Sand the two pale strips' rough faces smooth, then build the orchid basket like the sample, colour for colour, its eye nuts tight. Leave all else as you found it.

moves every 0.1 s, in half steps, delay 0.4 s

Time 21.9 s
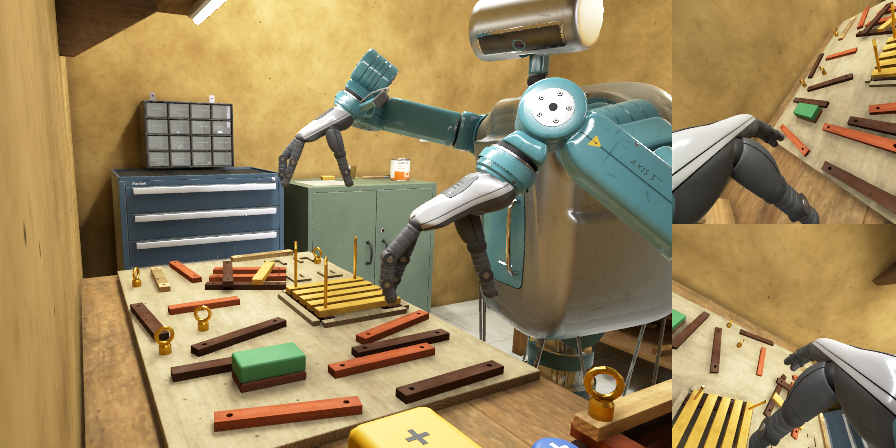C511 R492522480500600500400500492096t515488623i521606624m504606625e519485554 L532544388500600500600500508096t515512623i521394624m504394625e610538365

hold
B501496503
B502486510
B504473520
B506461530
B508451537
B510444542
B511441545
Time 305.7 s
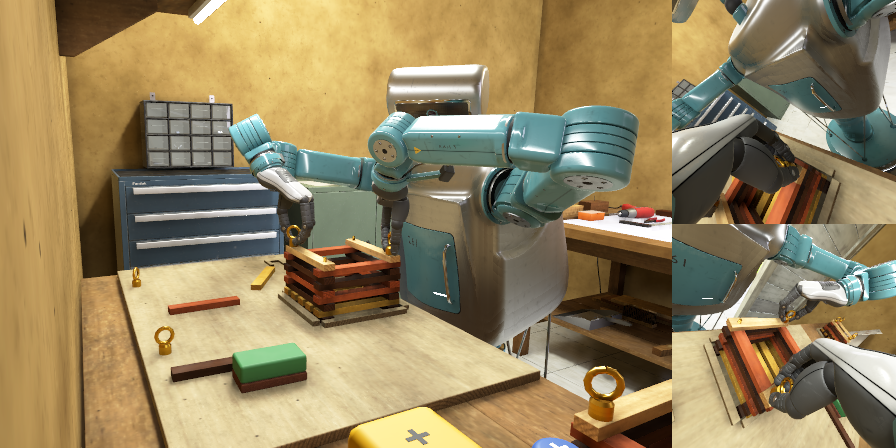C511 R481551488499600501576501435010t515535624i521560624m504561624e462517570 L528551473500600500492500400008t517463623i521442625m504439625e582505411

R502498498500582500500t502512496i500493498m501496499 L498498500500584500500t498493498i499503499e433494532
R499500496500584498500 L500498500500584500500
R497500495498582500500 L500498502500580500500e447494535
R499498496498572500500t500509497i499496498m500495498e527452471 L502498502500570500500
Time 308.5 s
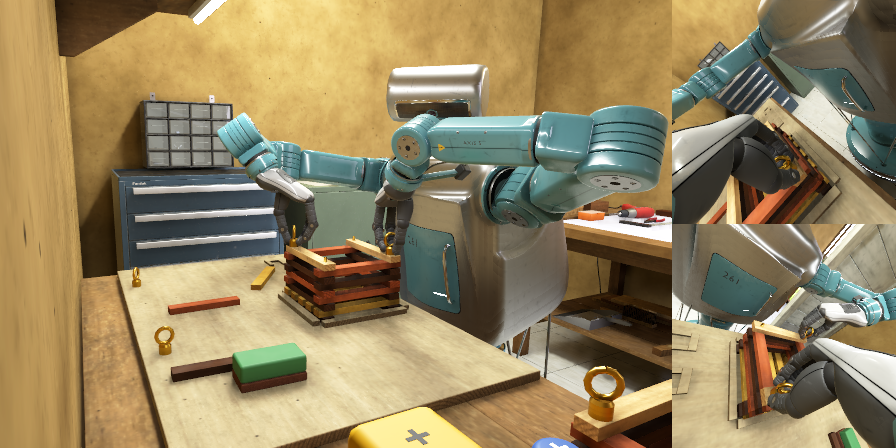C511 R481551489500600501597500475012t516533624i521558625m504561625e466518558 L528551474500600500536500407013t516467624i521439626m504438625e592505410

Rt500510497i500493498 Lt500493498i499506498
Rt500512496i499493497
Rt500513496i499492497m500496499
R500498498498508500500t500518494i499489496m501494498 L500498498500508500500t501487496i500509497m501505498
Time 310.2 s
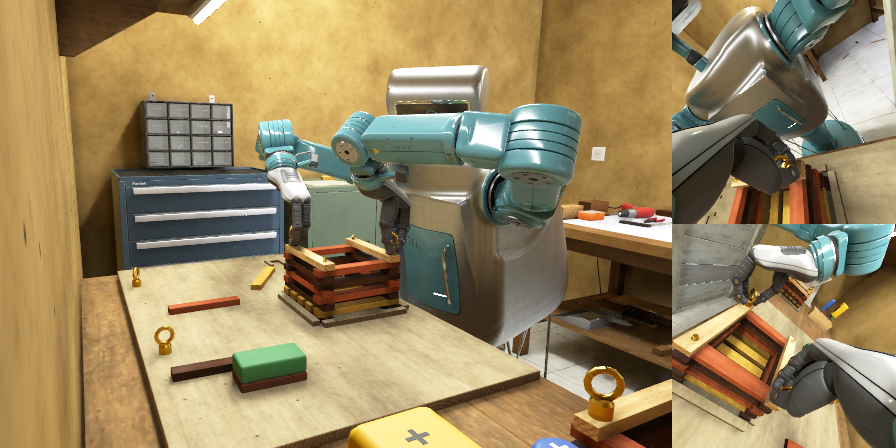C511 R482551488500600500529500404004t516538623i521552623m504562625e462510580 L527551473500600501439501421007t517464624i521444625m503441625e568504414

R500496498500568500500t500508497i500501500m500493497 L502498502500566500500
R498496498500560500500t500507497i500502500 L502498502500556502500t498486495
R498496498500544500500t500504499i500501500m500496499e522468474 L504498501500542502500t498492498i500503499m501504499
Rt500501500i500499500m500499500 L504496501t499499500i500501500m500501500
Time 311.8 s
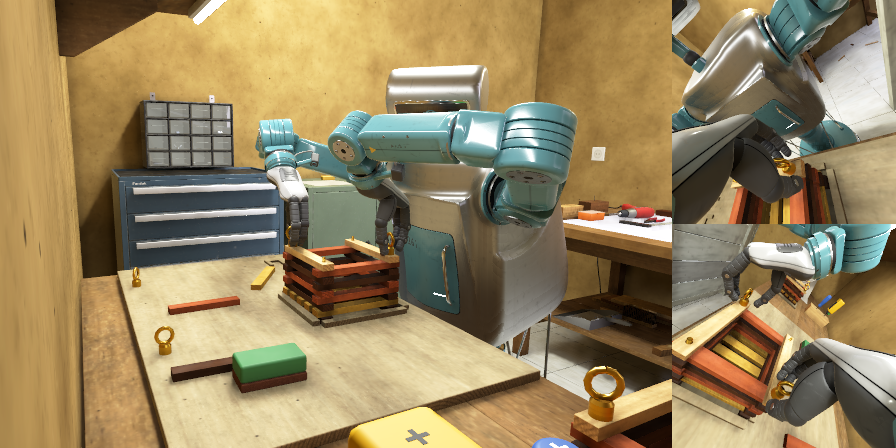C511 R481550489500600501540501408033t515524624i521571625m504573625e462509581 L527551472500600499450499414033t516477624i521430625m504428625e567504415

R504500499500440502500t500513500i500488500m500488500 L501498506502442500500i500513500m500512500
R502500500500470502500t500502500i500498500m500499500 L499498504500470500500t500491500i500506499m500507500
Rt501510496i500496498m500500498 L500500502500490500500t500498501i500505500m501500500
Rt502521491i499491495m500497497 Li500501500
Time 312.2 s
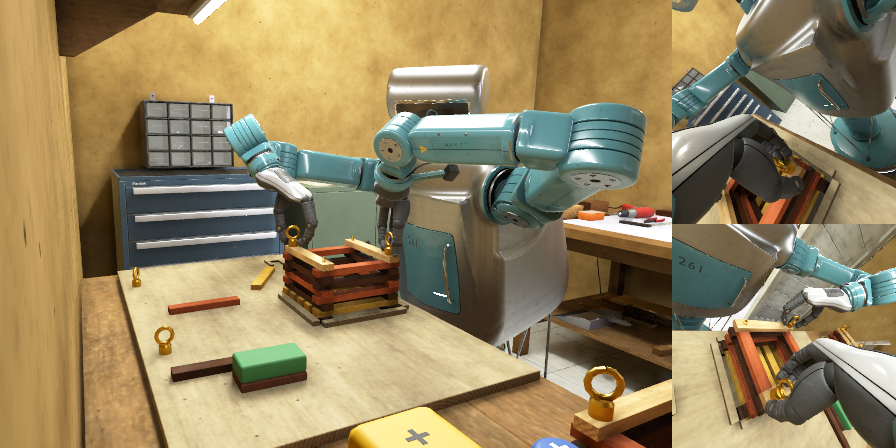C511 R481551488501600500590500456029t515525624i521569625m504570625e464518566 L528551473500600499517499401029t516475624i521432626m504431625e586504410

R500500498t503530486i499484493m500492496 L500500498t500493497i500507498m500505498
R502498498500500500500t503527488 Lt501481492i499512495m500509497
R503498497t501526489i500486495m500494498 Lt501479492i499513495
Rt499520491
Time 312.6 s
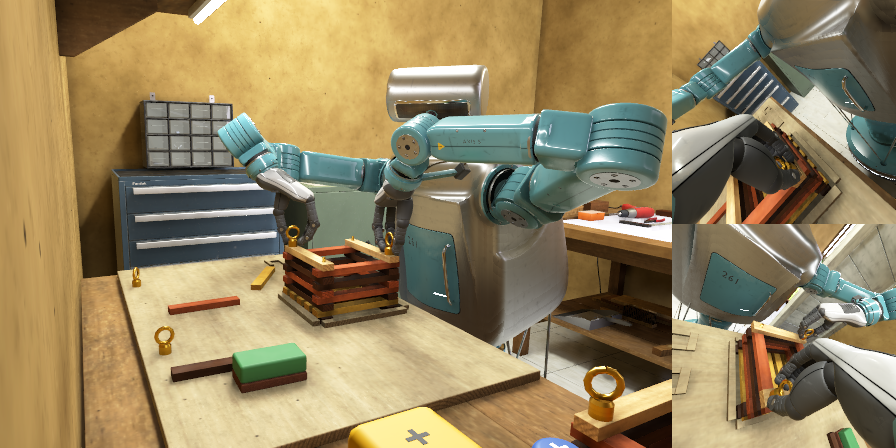C511 R481551488500600500597500475016t515531624i521561624m504564624e466519558 L528551474500600500536500407013t516467625i521441626m504438626e592504410

Lt500481492i499510495m501508496
Rt499519491i499492496 Lm501509496
Rt497510496i499499499m500499500 Li499509496
Rt496494501i500509502m500506502 Lt499484493i500508497
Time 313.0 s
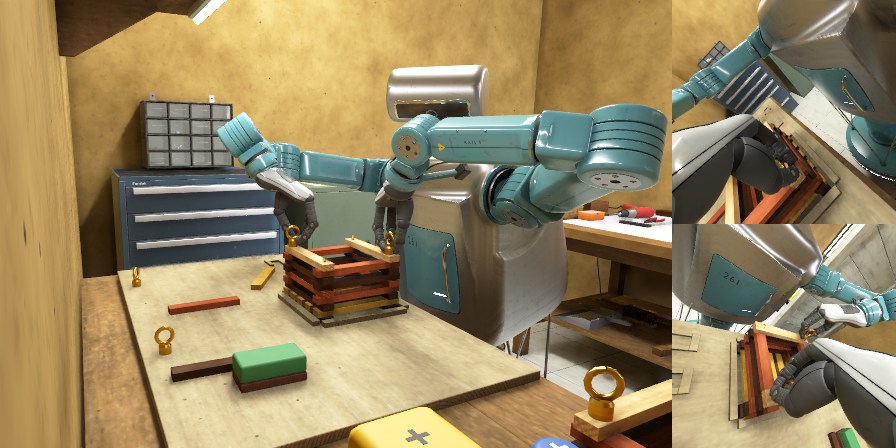C511 R481551489500600500597500475000t520542621i521553622m504559622e466519558 L528551474500600500536500407005t517463623i521446624m504440625e592504410

Rt495484503i500515503m500510502
Rt494482503i500515503m500510502
Rt494483503i500509502m500505501 Lt497492497i500503499m500506498
Rt496490501i500503501 Lt497491497i499503499m500507498
Rt499499500 Lt497492497i499502499
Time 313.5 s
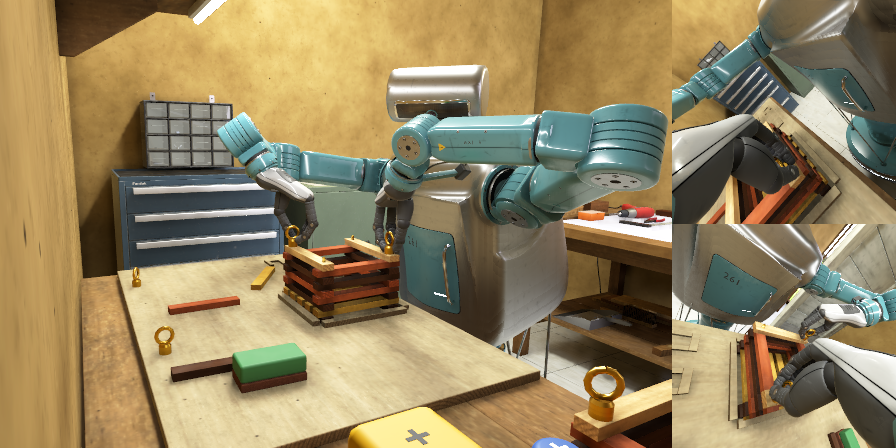C511 R481551489500600500597500475002t520541621i521555622m504560623e466519558 L528551474500600500536500407004t518462623i521446624m504440625e592504410

Rt501503500
hold
Lt497491497i500501499m501505497
Lt496489496i500503499m501507497
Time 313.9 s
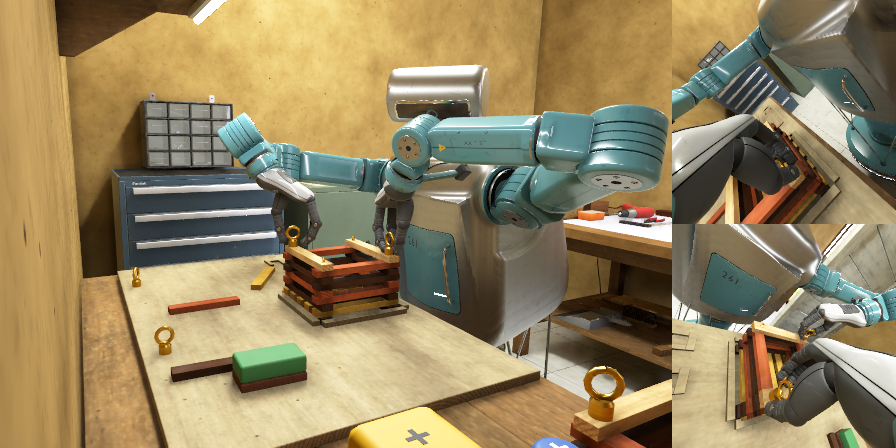C511 R481551488500600500597500475034t514521625i521570626m504569625e466519558 L528551474500600500536500407005t517463623i521447624m504440625e592504410

Li500504499
Rt500498500i500502500m500502500 Lt497487496i500505499m501508497
R494502499 Lt497486495
R490502500t500505500i500495500m500497500
Rt500511500i500489500m500490500
Rt500513500i500487500m500488500 Lm500509496
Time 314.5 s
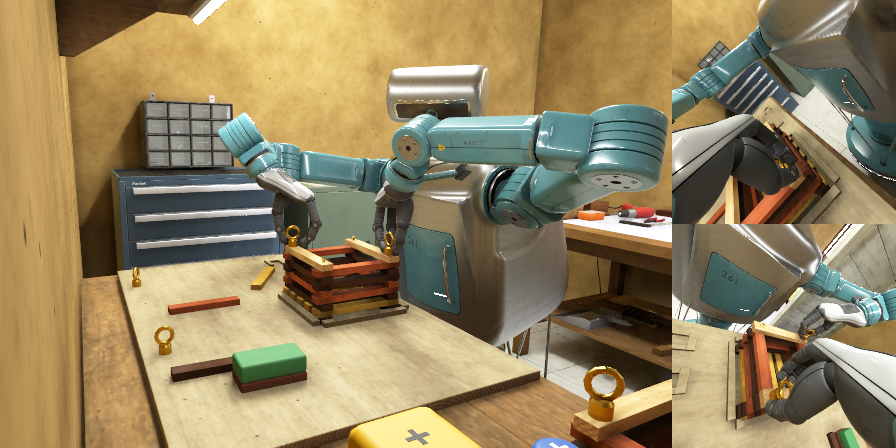C511 R481551488500600500597500475031t515524625i521570626m504569625e466519558 L528551474500600500536500407006t517464623i521447624m504440625e592504410

R500500500t500503499i500497499m500499500 Lt497485494
Rt501507498i500495498m500500499
Rt501510496i500493497m500499498 Lt497487495
Rt501509497i500494498m500498499
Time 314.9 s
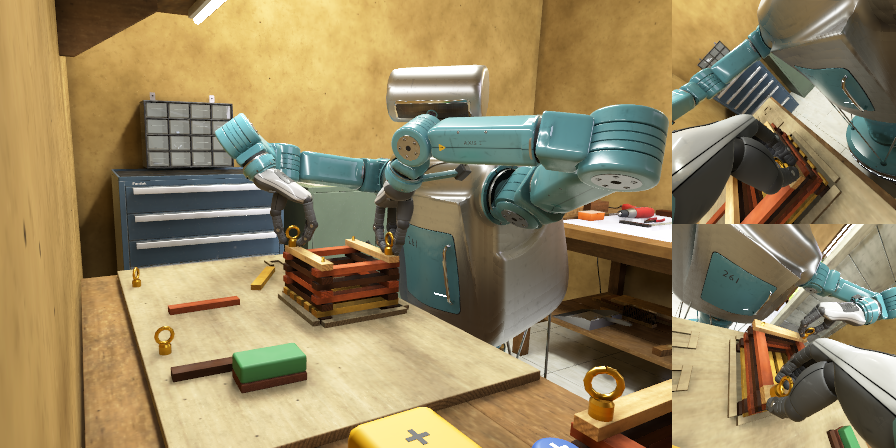C511 R480551488500600500597500475019t515530625i521563626m504564625e466519558 L528551474500600500536500407005t517464623i521448624m504440625e592504410

Ri499494498m500498500 Lt496488496i499502499
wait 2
R500500500500518500500t501510497i500492498m501498499 L500498498500520500500
R500500500500540502500t502517494i500488496m501496498 L501498496500540500500i500502499
R500498502500556502500t502521492i499485494m500495497e481492559 L501498496500556500500t496489496e454494504
R500498502498566500500t503522492i499485494m500494498 L501498496498566500500
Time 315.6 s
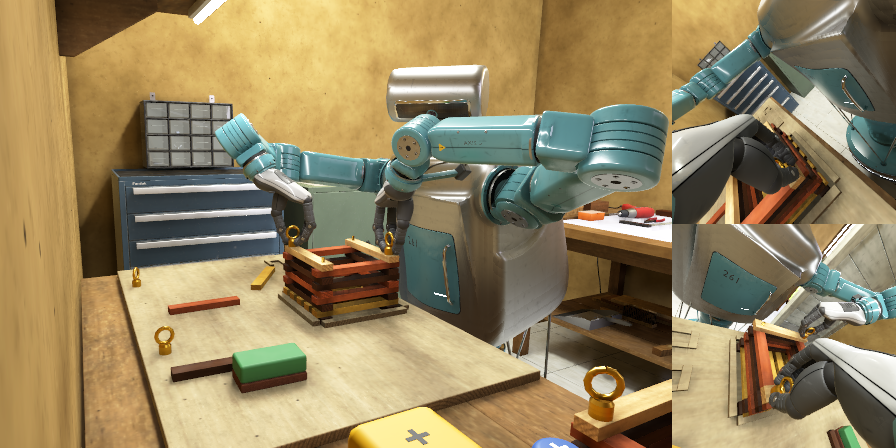C511 R480551488500600500597500475011t515534623i521561625m504561625e466519558 L528551474500600500536500407005t516464623i521447624m504440625e592504410

R500498500498572500500t503524490i499484493m500492497 L501500496498572500500
R500500500498572500500t503526489i499483493m501489496e491476561 L501500496500572498500e431496514
R500500498498572500500t502525488m501487494 L501500496500572498500
R498500498498572500500 L497502497500572500500t496489496i500506498
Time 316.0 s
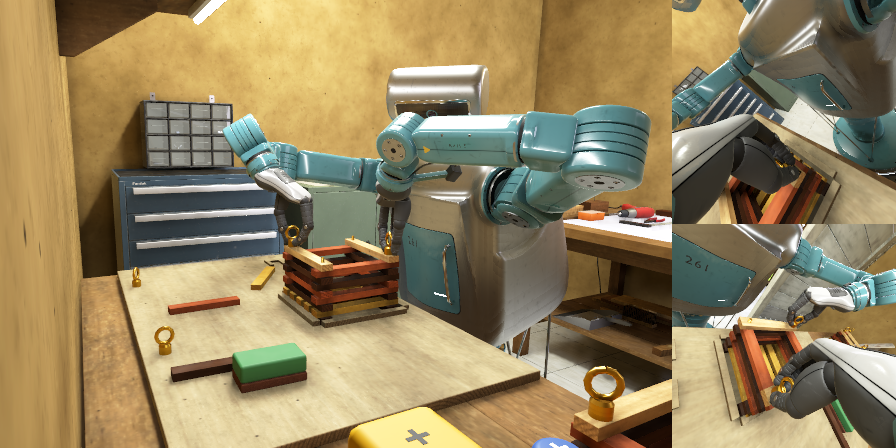C511 R480551488499600501585501447009t515536623i521558625m504562624e464519565 L528551473499600500506500400005t516463623i521447624m504440625e587505410

R496500499500572500500t499517492i498490496m500489496 L494502499498572500500e433494524
R496500501500572500500t498514494i497491496m500490497 L494502499498572500500
R496500501500574500500t498513494 L494502501498572502500
R496502499498574500500t498511496i498492497m501490497e522440503 L494502499498572502500m501509497e443496526
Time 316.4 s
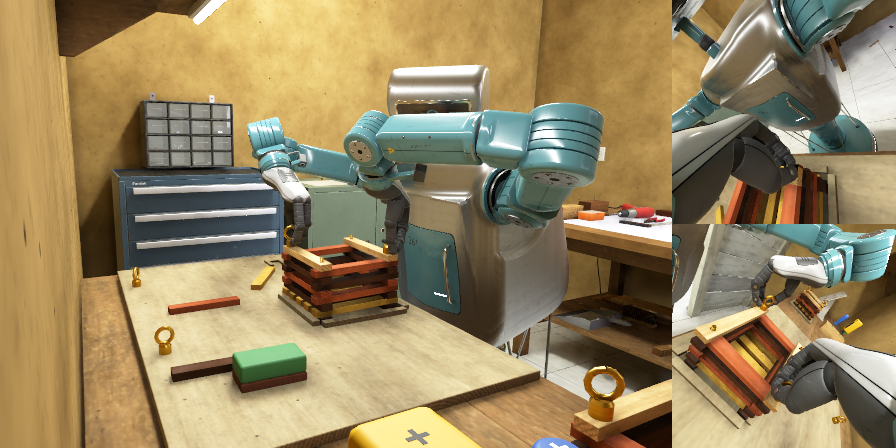C511 R481551488499600500547500412000t520546620i523552622m504562625e462514578 L528551472500600501455500411002t516462623i521449623m504441625e574504412

R494500499500574502500t497507497i500497499m501492497 L494502501498570500500t496492497i499503499
R494498501500572500500t497505498 L495502503498570500500t496493498i499503499e454494531
R494500499500562500500t497504499i500498500m500494498 L495504505500562502500t496495498i500503499m500505498
R496500499500550502500t497502499i500500501 L499504506500550502500i500502499
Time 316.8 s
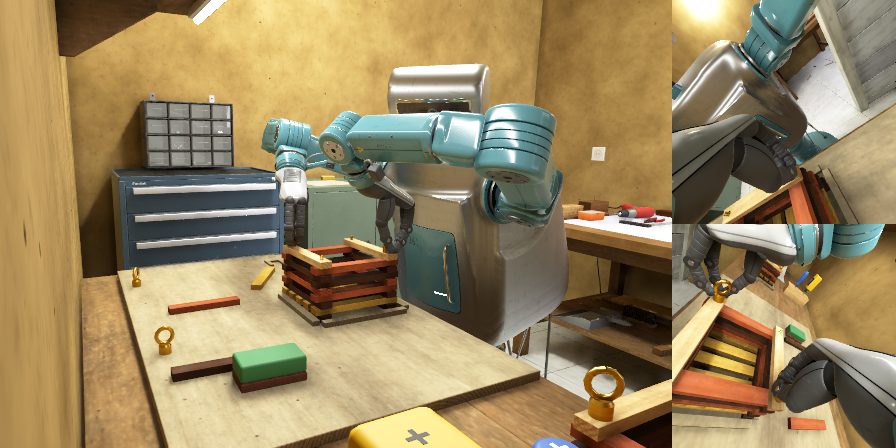C511 R482551488500600500496500400000t520547620i520549622m504561625e464504583 L528551472500600500416500446000t516460622i521451623m504442624e560504417

R496500501500530502500t497502499i500502501m500495498 L498504508500528502500t495498499i500502499m500502499
Rt498501499m500495498 L498504508498510500500t495499500i500501500
R495500505502504500500t498501500i500501500 Lt495500500
Rt498501500 L500506508m500501500
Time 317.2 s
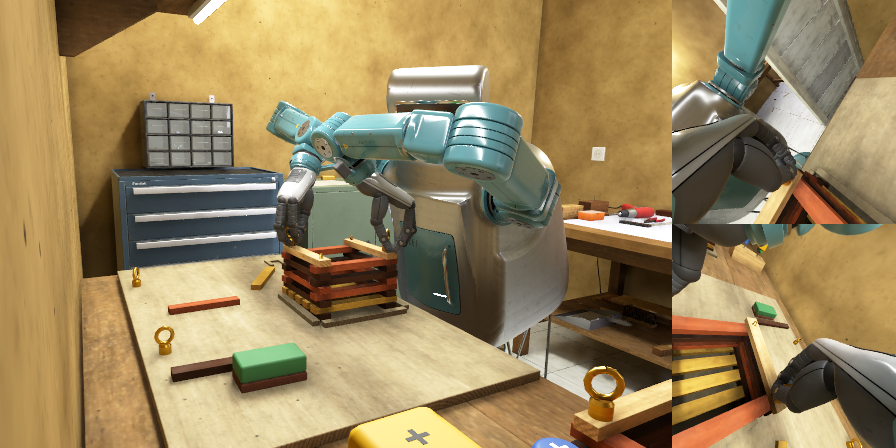C511 R482551488500600500451500413000t519544622i520549623m504561626e469494579 L527550471500600501401500490000t517459622i521449624m505446624e551503423

R497500503t498503499i500499499 Lt495500500i500501499
Rt498503499 Lt496501500m499500500
Lt496502500i500499500m500499500
Rt499501500i500499500m500497499 Lt497501500
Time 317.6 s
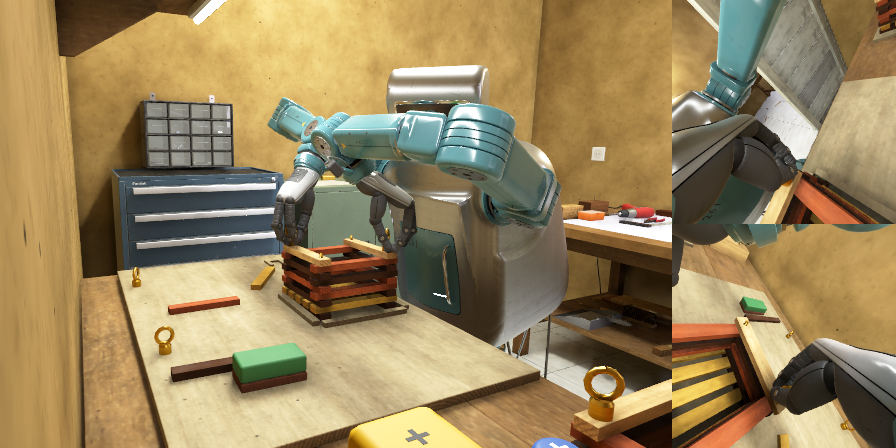C511 R482551487500600499443499418001t518541623i520554624m504561626e470492577 L527550471501600500400501498000t517460622i521448624m505446623e549504424

Rt499500500i500500501m500499500 Lt499500500i500501500m500501500
Rt500499500i500501500m500501500 Lt499500500i500500499m501500500
Rt500498500i500501500m500501500 Lt498501500i500499500m500499500
Rt499497500i500502500m500502500 Lt497502500i500498500m500498500
Rt499497500i500503500m500502499 L499502504500500502500t497503500i500497500m500497500
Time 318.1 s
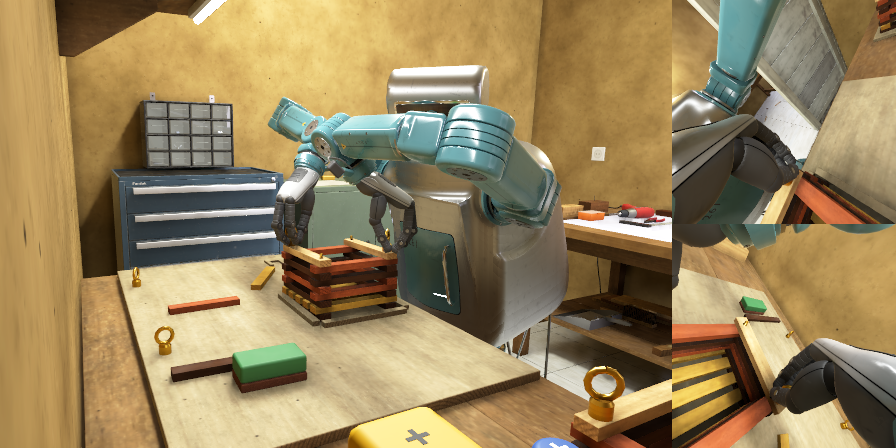C511 R482551487500600499443499418002t518541623i520554624m504561626e470492577 L527551471501600500400501498000t519461623i521447624m505445624e549504424

Rt498490500i500510500m500507499 Lt495509501i500490501m500491501
Rt496483501i500516501m500509500 Lt494516501i500484502m500487501
Rt497485501i500516500m500506500 Lt494517500
Rt498492501i500508501m500502500 Lt497512500i500492500m499494500
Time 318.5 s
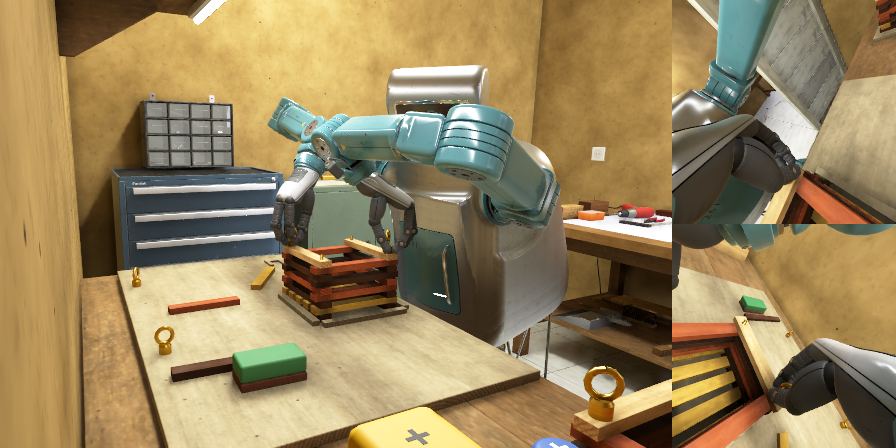C511 R481551488499600500443499418006t519539623i521556624m504564626e470492577 L527551472501600500400501499003t520463623i521446624m505443624e549504424

Ri500501500 Lt500501500i500497500m499497500
Lt501496501
hold
hold
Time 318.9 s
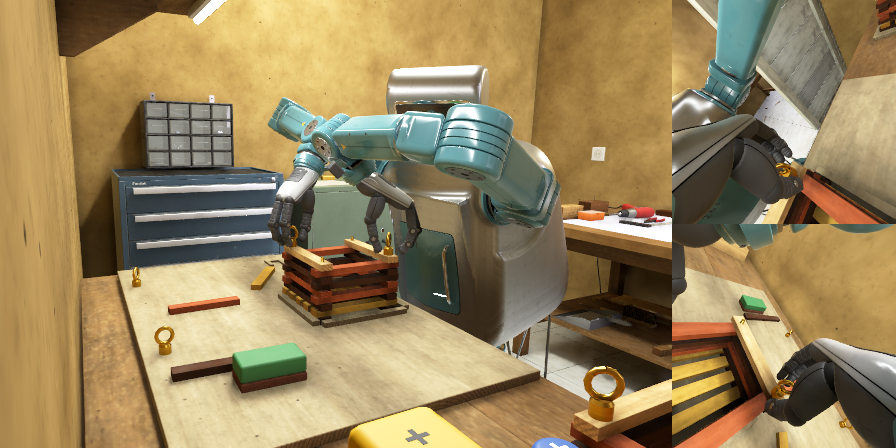C511 R481551488499600500443499418034t516523624i521573625m504572626e470492577 L527551472500600500400500499034t514480624i521431626m505431625e549504424

hold
L500498500
R500498500
L496498499
R498500500500494500500 L494500499500496500500
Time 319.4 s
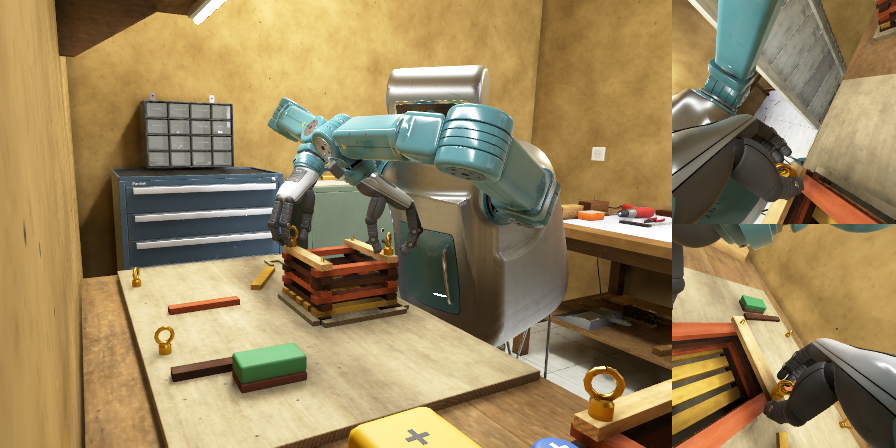C511 R481551488499600500443500418035t515522624i521572625m504572626e470492577 L527551472500600500400500498034t515478625i521429626m504429625e549504424

R498502502500470500500 L492502500500472500500e509494496
R497502505500444498500 L489502502500442500500e524494485
R497500505500424498500 L493502503500422500500e539498474
R495502503500412500500t500501500m500499500 L497502503500414500500t500499500i500501500
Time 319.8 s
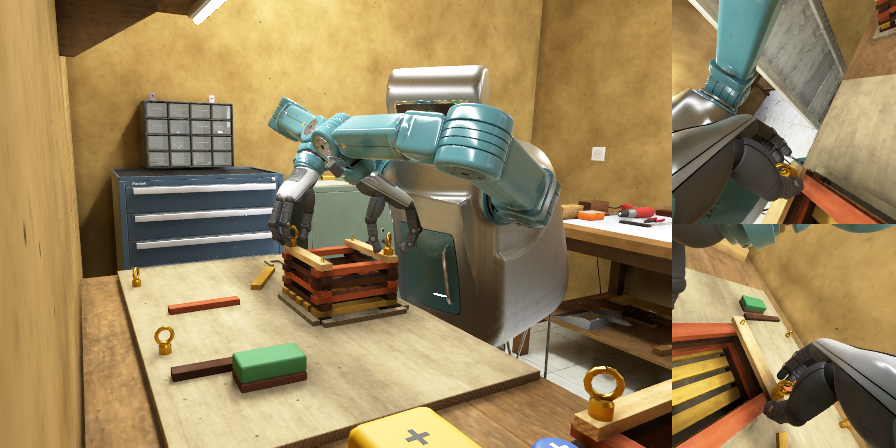C511 R481551488499600500444500417035t515522624i521572625m504572626e470492577 L527551472500600500400500498034t515477625i521429626m504429625e549503424

R496500501500414500500t500507500i500495500m500493500 L503500505500414500500t500493500i500507500m500506500
R496502499500422500500t500512500i500489500m500488500 L507502508500422500500t500488500i500512500m500511500e562498471
R498502498500444500500t500512500i500489500m500488500 L505500505500446500500t500488500i500512500m500512500
R500500498500472500500t500504500i500490500m500494499 L502500502502476500500t500495500i500507500m500505500
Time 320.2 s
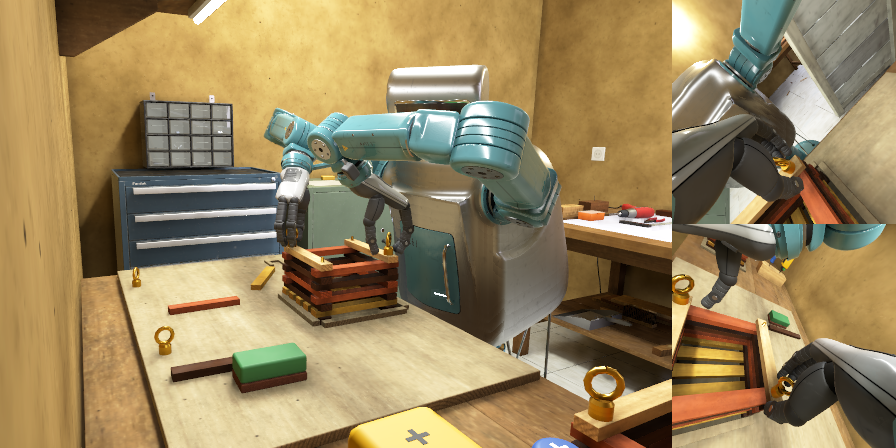C511 R481551489500600500483500401035t515522624i521572625m504572626e466498582 L525551472500600500410500456034t515477625i521429626m504429625e553503422

R500498500t500504500i500495500m500496499 L500498502502494500500i500503499
Rt500503499i500499499m500498499 Lt501494498i499505498m500500499
Rt500509497i500496498m500497499 L500500500t502488496i499508497m500502499
R500500502500510500500t501514495i500492497m501495498 L500500500500510500500t502485494i499510496m500503498
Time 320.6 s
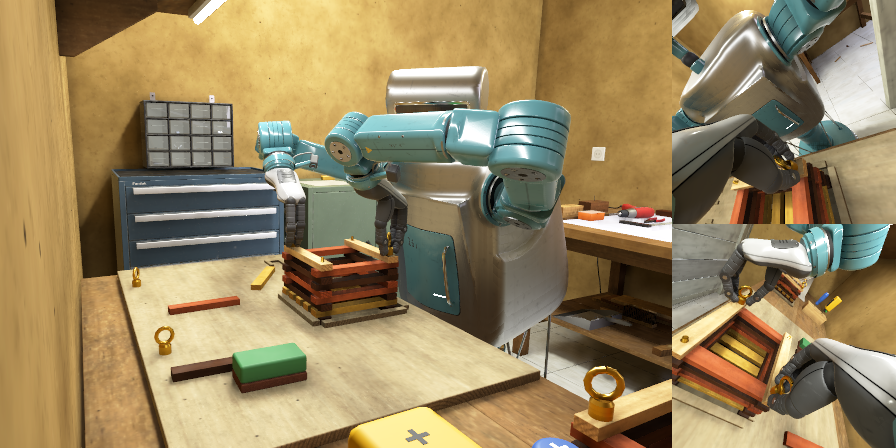C511 R480551488501600500531500405013t516533625i521562625m504560626e462510582 L526551473500600499441499419013t515467625i522439626m504440625e565503416

R502500502500524500500t501517494i500489496m501493497 L500500500500526500500i499511496
R502500502500540502500t501519493i499487496m501492497 L500498500500542500500t502483494i499513496m501504499
R502498502500550502500i499488495 L500498502500552500500t502480492i499515494m501504498e458492524
R502498500500556500500t503520492m500491496 L500498502498556500500t502478491i499516493m501505498
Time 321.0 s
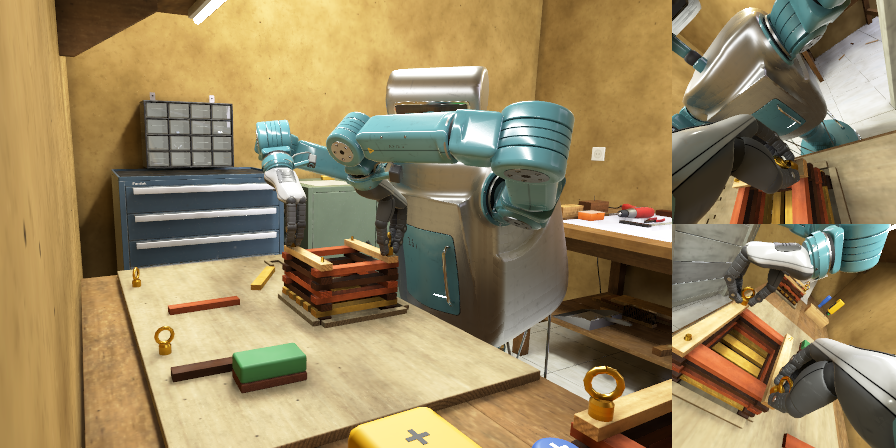C511 R480551488501600500531500405011t516534624i521561625m504559625e462510581 L526551473500600500441500419011t515466624i521440626m504441624e566503415

R502498500500556500500t503519493 L502498500498558502500t500481493i499514495m500503499
R500498500500558500500i499491497m500491496 L502498500500560500500t499479492i498514494m500503499
R500496498500558500500 L502498500500560500500e463494527
R500496498498552500500 L504498501500554500500t498481493i499513495
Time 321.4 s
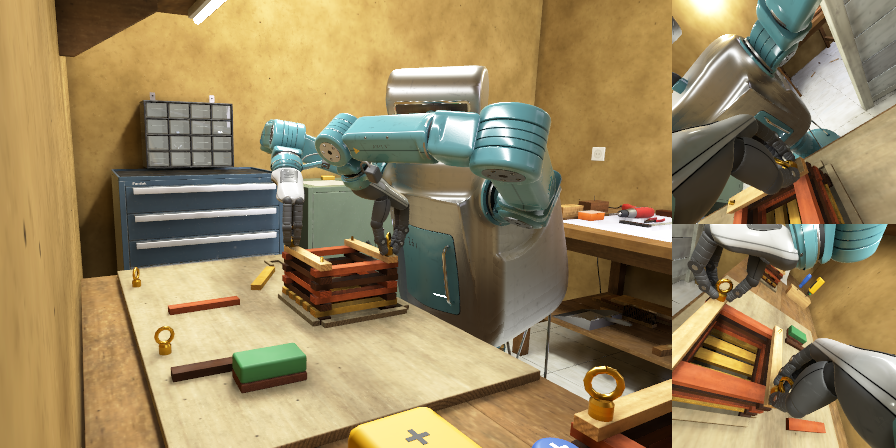C511 R480551489500600500502500400009t514535624i521558625m504560626e463505583 L526551473500600501419500441008t517465624i522442625m504442624e559503418

R500496500498544500500 L504498501498546500500t498482493m501502499
R498498500500532500500t505517494 L504498501498532500500t497483493i499512495
Ri499492497m501492497 Lt496483494
R498496500t506516494i499493497 Li499511496
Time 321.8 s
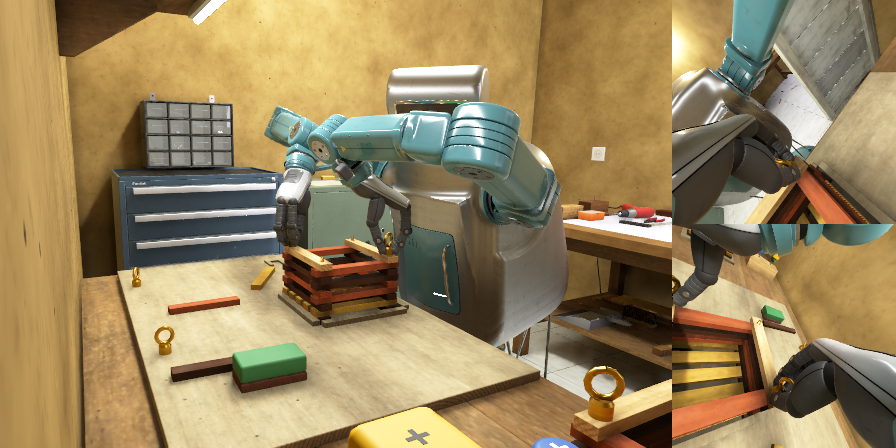C511 R481552488500600500462500408008t514536624i521558624m504559625e467497581 L526552473500600500402500480008t518465624i521441625m504443624e551503423

Ri499494497
Rt507515495i499494498 Lt497482493
L502498502t498491497i499505498m500502499
L502496502t501501500i499499500m500501500
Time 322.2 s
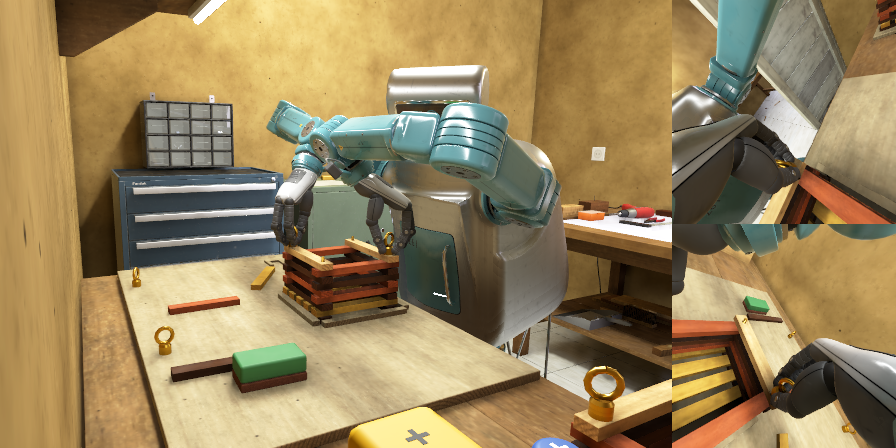C511 R481552488500600500446500416008t513535624i521557624m504560626e469493578 L526551473500600500400500499008t517465624i521443625m505442624e548503426

Lt501502500i499497500m500500499
L500498502t501502500i500497500m500499500
Rt497511496i499496498 L498498500500482500500t500501500i500497500m500498500
Rt495509497m500492496 L494498499500454500500t499502499i500496500m500496500e524496483
L496500499500426500500t498509500i500491501m500490501
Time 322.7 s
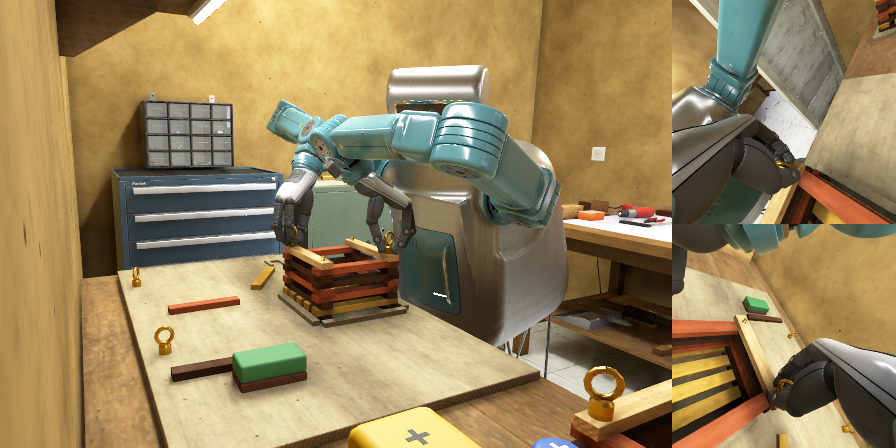C511 R481551488500600500446500416006t520537624i521556624m504559626e469493577 L526551473500600500400500499011t517467624i521443625m504441624e548503426

R500498502500500500500t494508497e500500502 L500500500500406500500t498506500i500493501m500493501e560500462
Re501496504 L502502500500406500500t498495501i501503501m500503501
Rt494507497 L503500503502418502500t499494500i500505500m500510500
Rt494508497 L503498505502446502500t499493500i500507500m500505500
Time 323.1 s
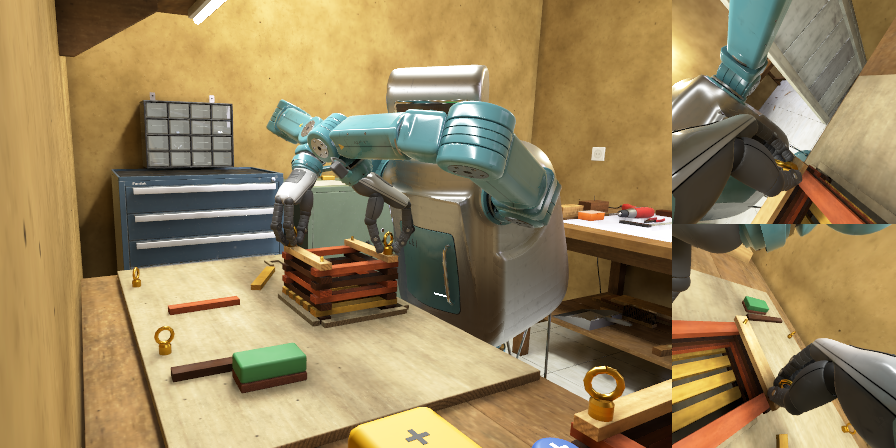C511 R481551488500600500446500416004t521539623i521556624m503559626e469493577 L526551473500600500403500477017t518470624i521438625m504438624e550503424

L502500502500476500500t500494500i500506500m500505500
Rt493509497m502491496 L500500502t500499500i500501500m500501500
Lt500495498i500503498m500502499
Lt501490496i500505497m500503498
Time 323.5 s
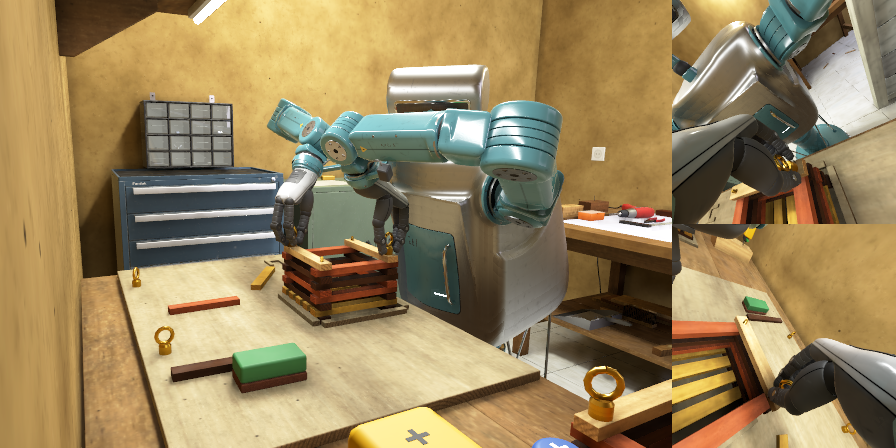C511 R481552488500600500446500416004t521539623i521556624m503559626e470493577 L526551473499600500435500424016t515469625i521438626m504439625e562503417

Rt492509496 Lt501488496i500507497
Lm500504499
Rt491509496i500497499m500492496 L500500500500506500500t501484495i499509497m500506498
L500500500500520500500t502476490i499515494m500509496
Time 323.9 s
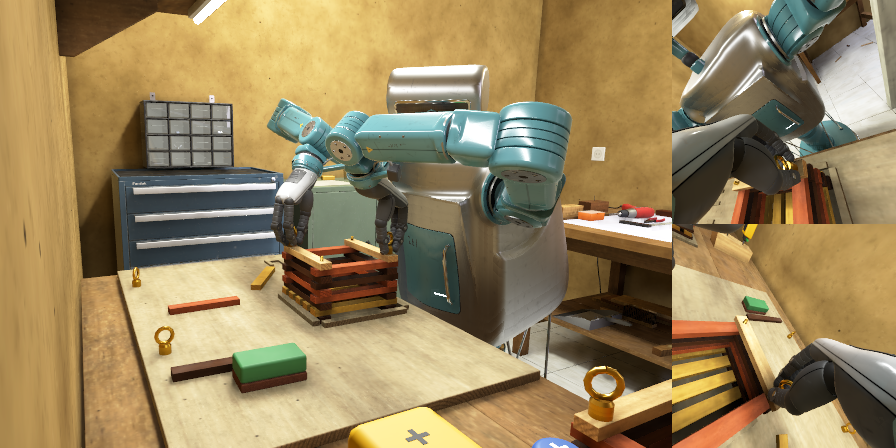C511 R481552488500600500446500416005t520538623i521556624m504559626e470493577 L526551474500600500439500420012t515468624i521441625m504440625e565503416

Rt492511495i500496498m501490495 L500498500500534500500t502475490e472496514
L498498500500548500500m501509496
Rt492512495 L498498502500554500500m501510495e458492525
R500496502t492515494i500495499m500489495 L498500502500556500500t500479491i498511496m501510496
Rt493517493i500494498 L500500502498558502500t498481492i498510496m501509496
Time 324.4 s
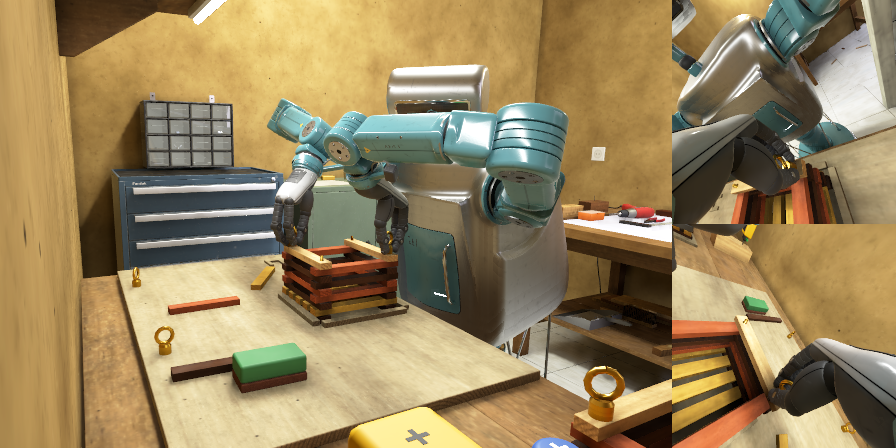C511 R481552488500600500445500416005t519538623i521556624m504559626e470492577 L526551473500600500434500425008t516465624i522443624m504441625e563504416

Rt492517493m501488494 L500500500498558502500t496483493
Rt492515493i499496498 L500500500500554500500t496484493i498509496e471496522
Rt491514494i499498499m501489494 L500500500500546500500t494485494m501508496
Rt491513494m501490495 L502498502498534502500i499508497
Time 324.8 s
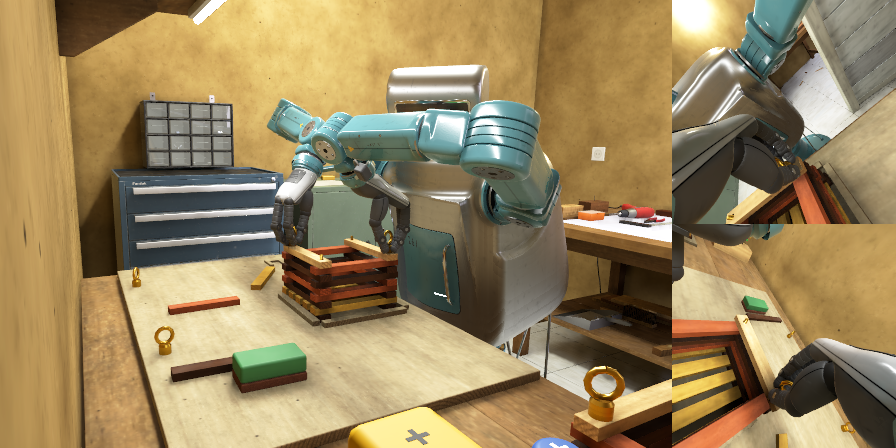C511 R481552488499600500445500416005t519537623i521555623m504559625e470492577 L526551473500600501412501453005t519463623i522445624m504442625e555503420

Ri500498499m501489494 L502500502498518502500t493485494
Lt493485494
hold
Rt492515494i500497499m501489495 L499500504500500502500
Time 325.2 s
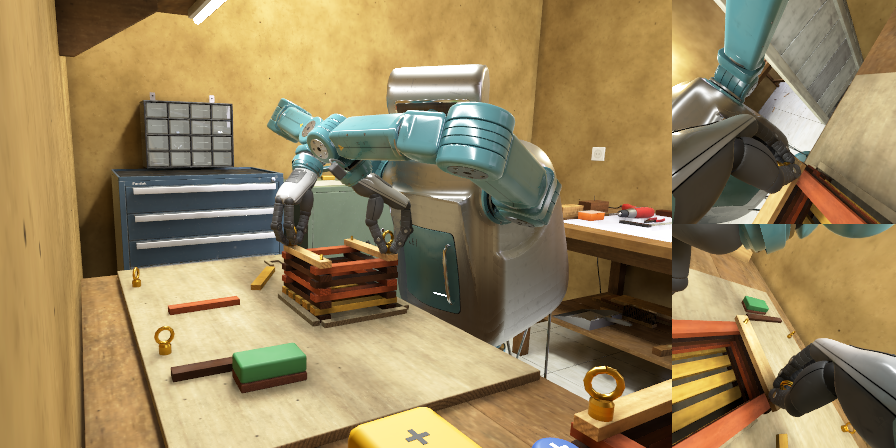C511 R481551488500600500445500416004t518538623i521554623m504559625e470492577 L526551473501600501400501490005t520463623i520445624m504442625e549503425

Rt492516493m501488495 Lt493484494i500504499m501510496
Lt495491497i500502499m501506498
Lt499499500i500501500m500501500
Lt500501500i500499500m500499500
Rt491515493i499499499 Lt499501500i500498500m500499500
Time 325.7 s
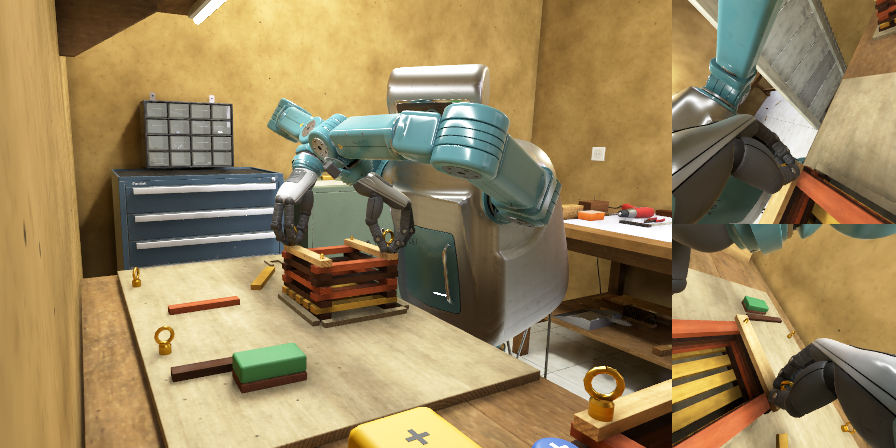C511 R481551488500600500445500416004t518537623i521554623m504559625e470492577 L526551473500600501400500499003t519462623i520448623m504441624e548503426

Lt499502500i500498500m500498500
Lt499502500i500497500m500497500
Rt491516493i500497499m501488494 Lt497509500i500489501m500491500
Rt491517493i500495499m501487494 Lt496511500i500485501m500490500
Rm501486493 Lt495510501i500487502m500494501
Ri500496499 Lt497504501i500494501
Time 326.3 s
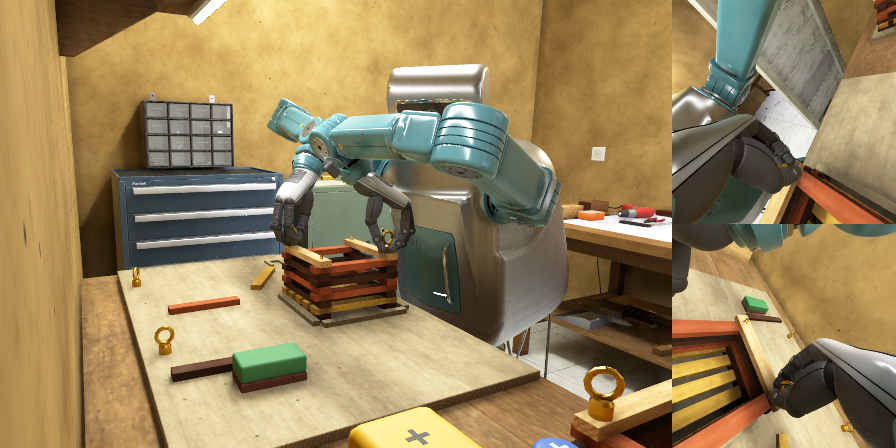C511 R481552488500600500445500416005t518537623i521555623m504559625e470492577 L526551473500600500400500499007t520465623i521446623m504440624e548503426

Rt491516493i500498499m500489494 Li500499501
Rt491515494m500489495 Lt500499500
Rt491514495i500499500
Rt492513495i500499500m501487494
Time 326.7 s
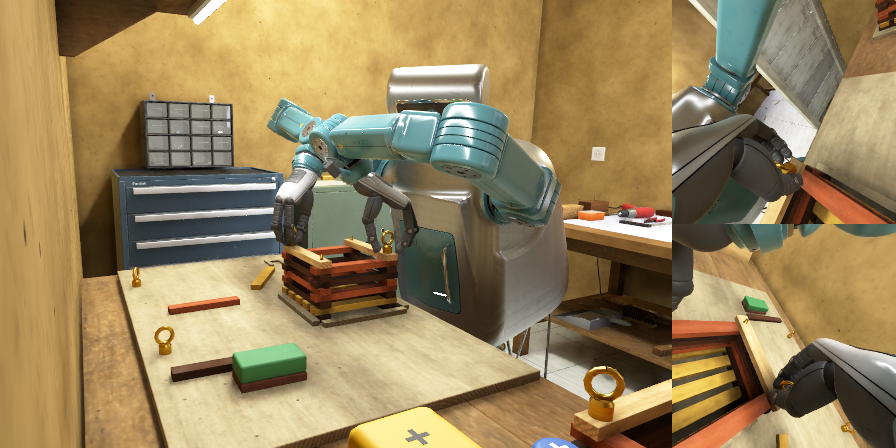C511 R481552488500600500445499416004t517537623i521554623m504560625e470492577 L526551473500600500400500499030t516475624i521432625m504430625e548503426

Rt492512495i500499500m501489495
Rt492510495i500500499m501490495
Rt493509496i500501500 L500500502t500502500i500498500m500498500
Rt493508496m501491496 L497500505
Rt493511495i499498499m501488494 L495500505t500495500i500506500m500506500
Rt493513495i499496499m501487494 Lt500489500i500513500m500512500
Rt494515494i499495498 Lt500488500i500512500m500512500
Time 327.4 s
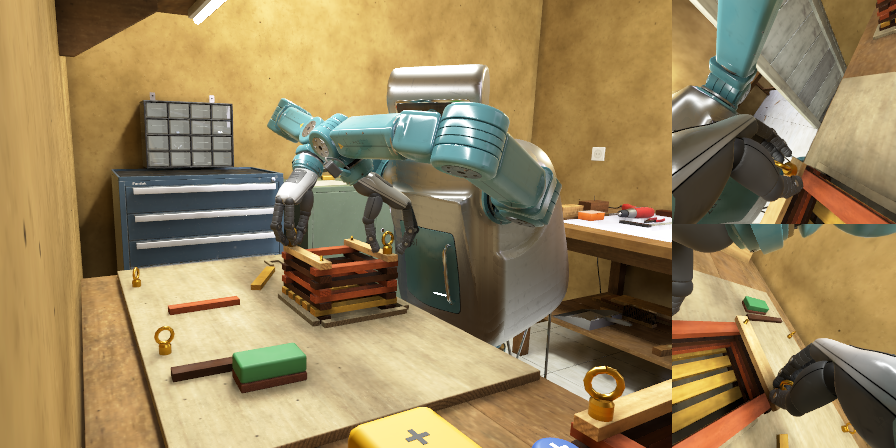C511 R481552488500600500446500416006t517537623i522556624m503560626e470492577 L526551473500600500400500498031t515476624i521431626m504430625e548503426

Rt494516493m501486493 Lt500496500m500506500
L500500502t500496500i500501499m500503500
Rt494515494 Lt500498499i500505498m500501499
Lt501492497i500509497m500503498
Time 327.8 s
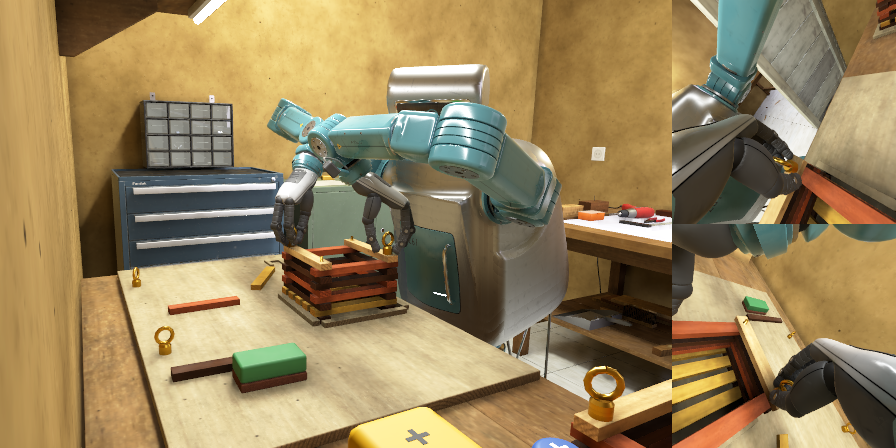C511 R481552488500600500446500416006t517537623i521556624m503560626e470492577 L525551474500600500400500498018t515470624i521438626m504437626e547503426

Lt501488496i499512497m500504498
Lt501490497i499510497
Rt493514494i500497499 Lt500497499i499503499m500501500
L500498502t500501501i500498500m500498501
Lt500502500m500497500
L498500500500498500500t500502500i500498500m500497500
L498500500500474500500t500503500i500497500m500497500
L496500499500446500500t500505500i500494499m500494500e527498479
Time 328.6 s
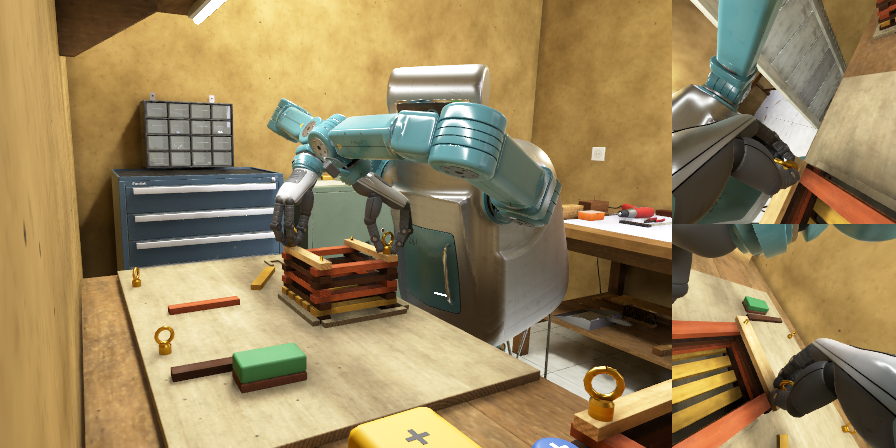C511 R481552488500600500446500416005t516537623i521555624m503560626e470492577 L525551474500600500400500498010t515466624i521441626m504442625e547503426

Rt492513494i500498499 L497500497500420500500t500509500i500489499m500490500
L500502498500404500500t500497500i500503500m500503500e560500460
L504500501500410500500t500494500i500508500m500505500
Rt493515494i499497499m502486493 L505500503500426500500i500512500e559496472
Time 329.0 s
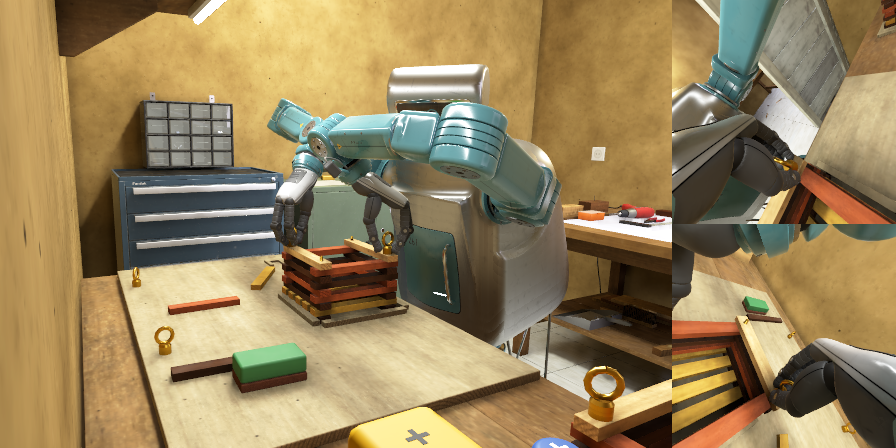C511 R481552488500600500446500416005t516537623i521556624m503560626e470492577 L525551474500600500400500491016t515469624i521437626m504439625e548503425

L503502503500454498500t500495500m500505500
Lt500496500i499500500
Lt500499500i499503499m501500500
Lt501494498i499507498m501500499
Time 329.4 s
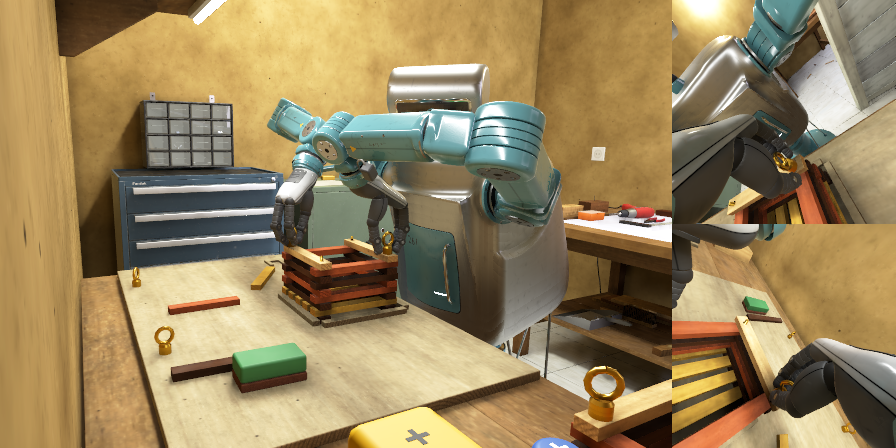C511 R481551488500600500446500416006t516537623i521556624m503560626e470492577 L525551473499600500424499435019t515470624i522436626m504437625e559503418

Lt501491496i500509497m500501498
Lt500495498i500506498m500501499
L498498502t500495498
L497498503t500493498i499506498
